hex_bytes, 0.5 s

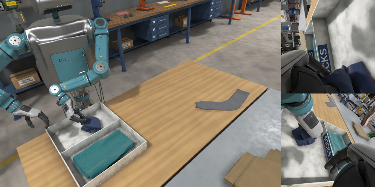R -568 637 693, 0 100 0, 100 0 -1, 59, tips 15 10 125, 21 84 126, 4 84 125. L -384 715 811, 70 69 15, -12 -9 99, 0, tips 20 -40 123, 21 -56 126, 7 -50 125. Base. Camera 1594, -5 57 82, 100 8 0

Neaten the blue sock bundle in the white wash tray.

80080080080080080060A8008008008008008008008008008357FD7C67C35E8814FFF800800800800800800800800800800800800
